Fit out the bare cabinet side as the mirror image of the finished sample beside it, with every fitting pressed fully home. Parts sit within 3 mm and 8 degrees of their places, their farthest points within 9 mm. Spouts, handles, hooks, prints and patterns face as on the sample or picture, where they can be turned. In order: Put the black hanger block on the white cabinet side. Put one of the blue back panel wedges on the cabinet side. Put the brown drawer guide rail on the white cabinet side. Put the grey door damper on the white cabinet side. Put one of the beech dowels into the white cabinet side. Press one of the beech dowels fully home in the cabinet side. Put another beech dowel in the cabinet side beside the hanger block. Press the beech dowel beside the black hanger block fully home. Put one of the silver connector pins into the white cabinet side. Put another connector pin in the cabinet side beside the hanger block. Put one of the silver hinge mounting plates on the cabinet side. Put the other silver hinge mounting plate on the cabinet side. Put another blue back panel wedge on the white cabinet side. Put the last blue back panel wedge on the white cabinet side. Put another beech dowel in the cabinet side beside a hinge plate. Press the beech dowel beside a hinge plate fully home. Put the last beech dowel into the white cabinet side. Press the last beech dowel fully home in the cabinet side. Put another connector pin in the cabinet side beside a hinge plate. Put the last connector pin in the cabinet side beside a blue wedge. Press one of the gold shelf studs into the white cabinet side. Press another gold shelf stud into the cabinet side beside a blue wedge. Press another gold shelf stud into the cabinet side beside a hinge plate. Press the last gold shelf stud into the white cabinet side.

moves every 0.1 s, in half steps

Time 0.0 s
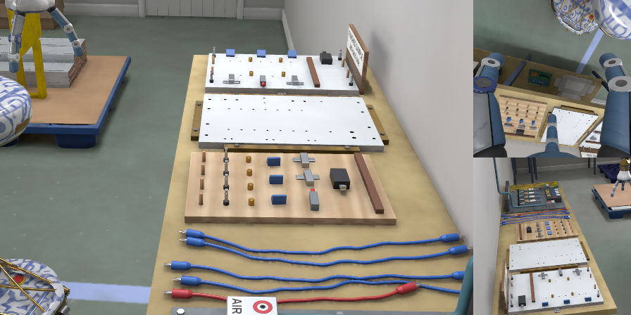C528 R400608557500600500526500596142t500418647i571541647m429541647e331525598

hold
R500494500
R500480500e500482500
R500464500e500464500
R500452500e500454500
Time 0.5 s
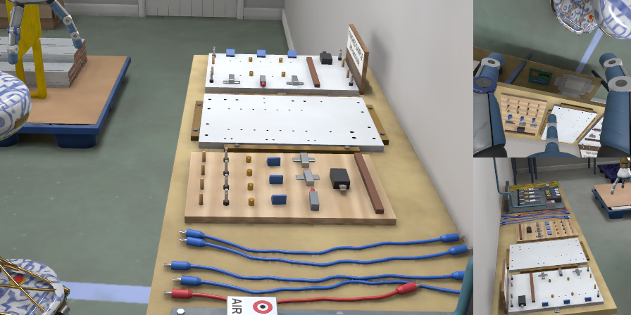C528 R400602557500600499526500596142t500418647i571541647m429541647e331521598

R500448500e498456499
R500452500e500458500
R500458500e500458500
R500460500e500458500
R500468500e502458499
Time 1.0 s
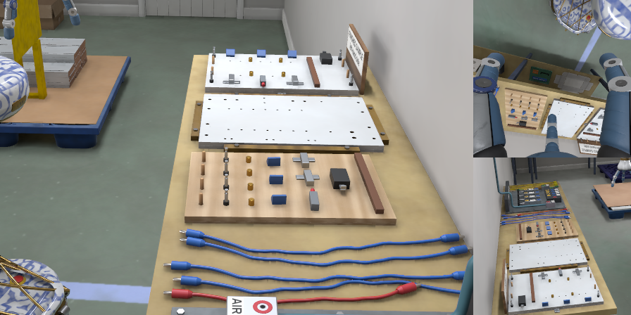C528 R400590557500600499526500596142t500418647i571541647m429541647e331510598

R500484500e504470499
R500496500
hold
hold
hold
hold
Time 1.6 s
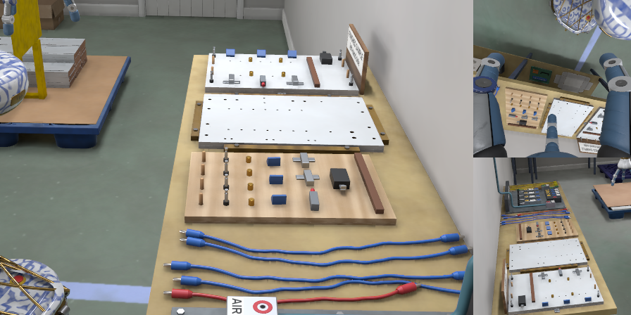C528 R400589557500600500526500596142t500418647i571541647m429541647e331506598

B502500501
B506501502
B512502504
B517503506
B522503508
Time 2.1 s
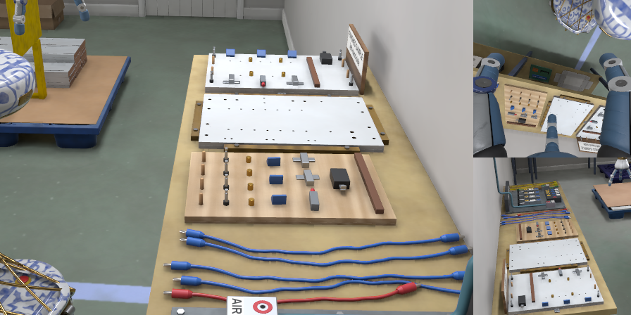C528 R404589558501600500525500597142t500418647i571541647m429541647e336506597

B526504509
B530505511
B534506512
B538507514
B541507515
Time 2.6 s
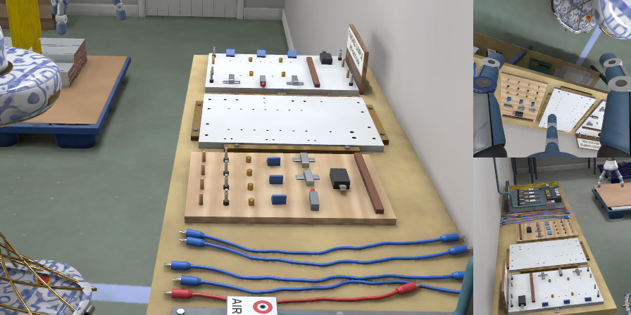C528 R425589561501600500521500598142t500418647i571541647m429541647e353506597

B544507516
B546508517
B548508517
B550509518
B551509518
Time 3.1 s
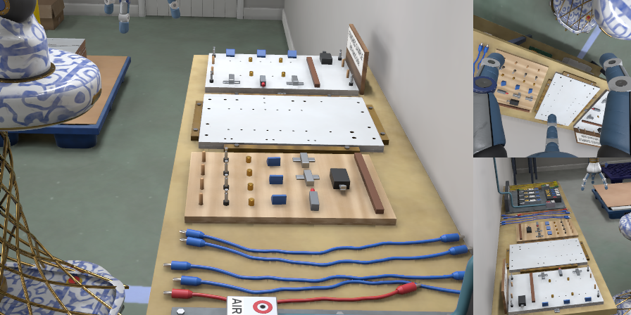C528 R453589566501600500515500599142t500418647i571541647m429541647e378506597

B551509519
B551508518
B550508518
B549508517
B547508517
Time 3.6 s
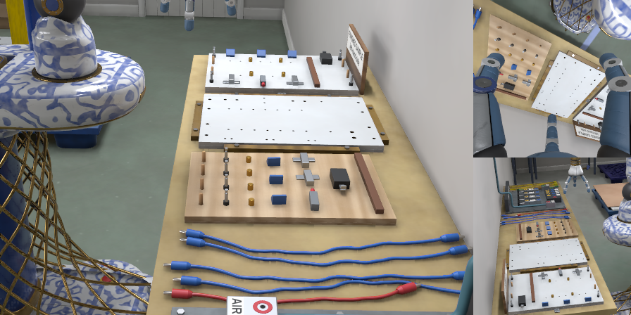C528 R482589573500600500508500600142t500418647i571541647m429541647e405506600

B545508516
B542508516
B540507515
B536506513
B532505511
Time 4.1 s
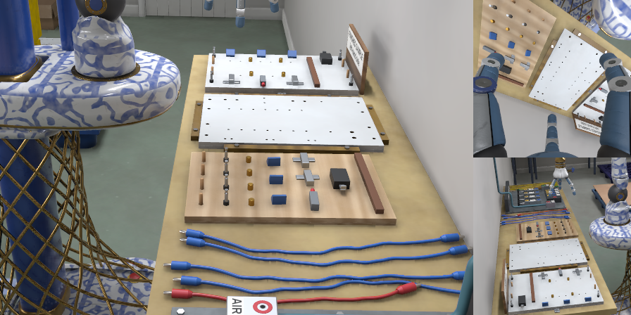C528 R504589580500600500503500600142t500418647i571541647m429541647e427506603

B528504510
B523504509
B518503507
B514502505
B509501503
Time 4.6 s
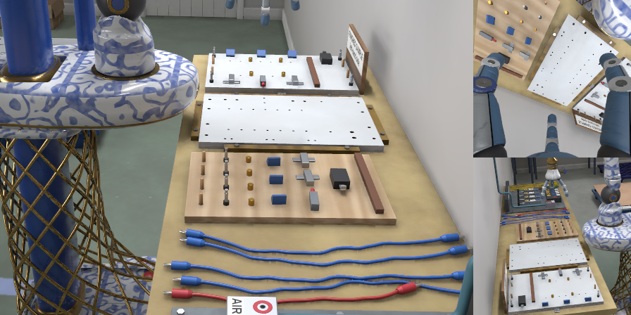C528 R515589584500600500500500600142t500418647i571541647m429541647e438506605

hold
hold
hold
hold
hold
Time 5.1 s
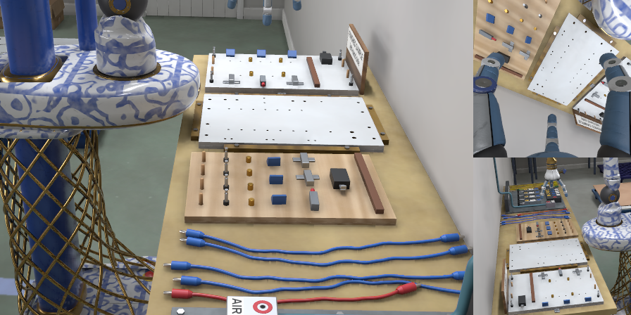C528 R516589584501600500500500600142t500418647i571541647m429541647e439506605

hold
R510500488500524500500t500503500i498499500m502499500
R522502477500546500500t500508500i493496500m507496500
R534504464500556500500t500512500i490494500m510494500
R540506458500558500500t500511500i491495500m509495500
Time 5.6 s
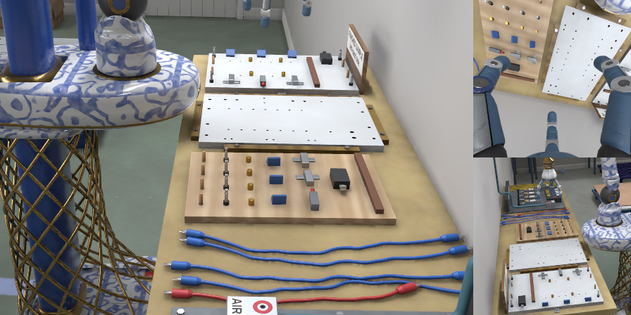C528 R521590579500600500531500595128t500428647i562536647m438536647e444507605

R544512453500558500500t500508500i491495500m509495500
R544516451500558500500t500506500i491495500m509495500
R544518453500556500500t500504500i491495500m509495500
R543522455498556499500t500505500i491495500m509495500
R541526456499556498500t500506500i491495500m509495500
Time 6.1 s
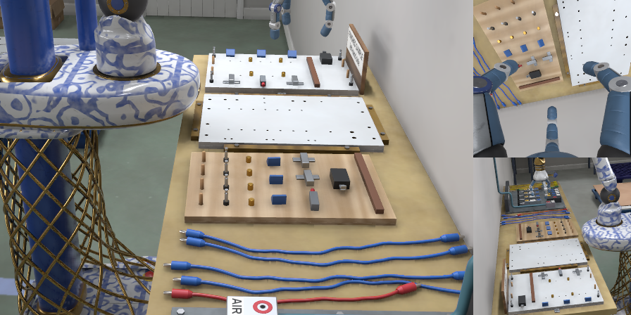C528 R532594567500600500574500567102t500438647i549529647m451529647e461510603

R541530456499558498500t500508500i491494500m509494500
R539534455501558498500t500508500i491494500m510494500
R538538457500556500500t500508500i490494500m510494500
R537540461498556499500t500508500i496498500m504498500
R534542462498556499500t500508500i495498500m505498500
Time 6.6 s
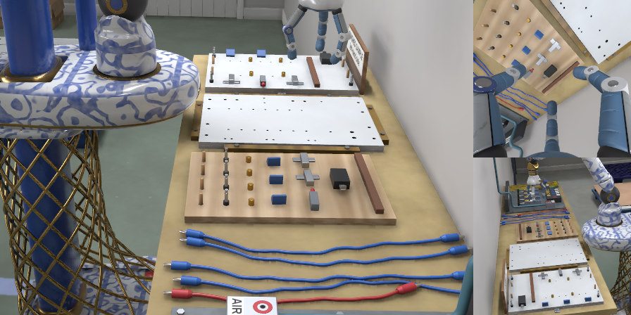C528 R542604556500600500598500521075t500450647i538522647m462522647e476517599

R532544464498558499500t500509500i497498500
R531548466501558498500t500502499i495497499m505497499
R530550469501556498500t500509498i486492496m514492496
R528552471500556500500t500504500i499500500m500499500
R525554472498556499500t500508499i494496498m506496498
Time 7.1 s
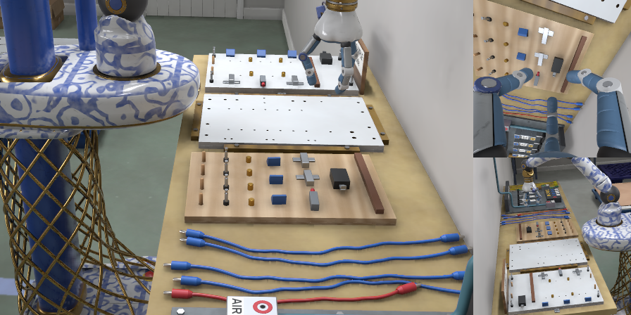C528 R550617547499600500595501469056t500460646i529517646m470517646e489526596

R523558473498558499500t500500501i506504502m494504502
R520558477499558498500e542542498
R519560479499556498500e540542498
R517562484500556500500m497501500
R515564486500556500500i501500500
